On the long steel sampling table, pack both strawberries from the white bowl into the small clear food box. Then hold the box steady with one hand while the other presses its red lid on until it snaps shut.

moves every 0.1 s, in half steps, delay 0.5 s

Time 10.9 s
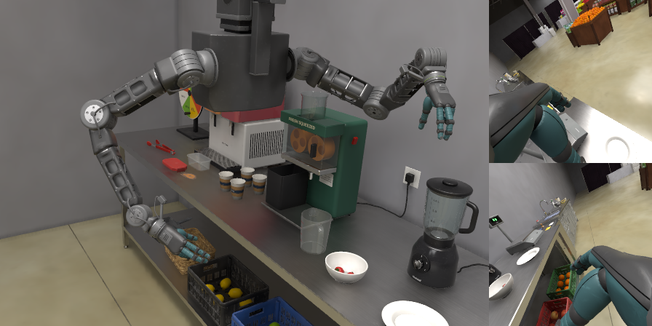C520 R472700579577553536539506408096t515488623i523606624m506606625r490540566e385604619 L641592573496600495483504599095t515512623i523394624m506394625r490460567e631594674

L314728431503512533500e416590472
L283734452502510534500e402592476
L258726477502510534500e389590485
L245704501502508532500e384580494
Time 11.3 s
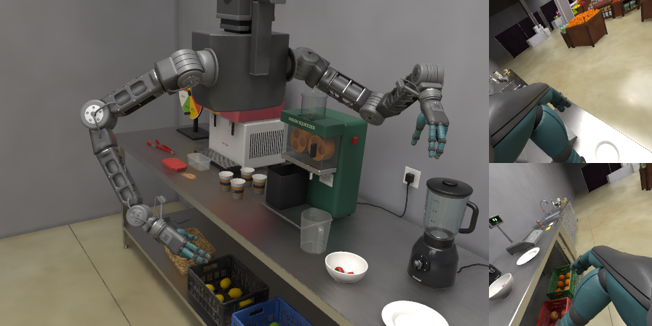C520 R473700579577553536539506408096t515488623i523606624m506606625r490540566e385604619 L634603567490599496486502599095t515512623i523394624m506394625r490460567e626600670

L248670522500506531500e386568502
L269630535499504528500e394554507
L303594540500504523500e409540510
R500500500 L348562535499502516500e431526509
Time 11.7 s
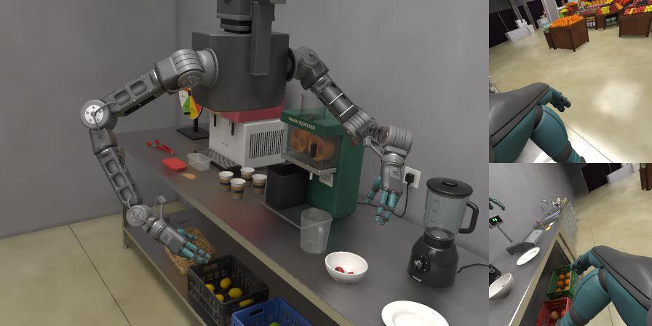C520 R473700579577553536539506408096t515488623i523606624m506606625r490540566e385604619 L594653551466594501495497600095t515512623i523394624m506394625r490460567e609618664

L404536525498500511500
L456514510
L489504503
L500500500
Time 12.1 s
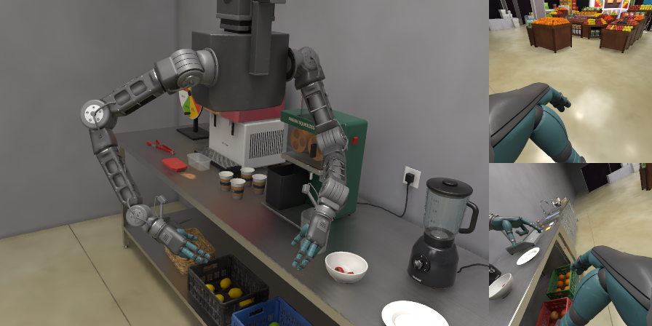C520 R472700579577553536540506408096t515488623i523606624m506606625r490540566e385604619 L546686553448585505501495600095t515512623i523394624m506394625r490460567e585632663

hold
hold
B501500503
B505500511
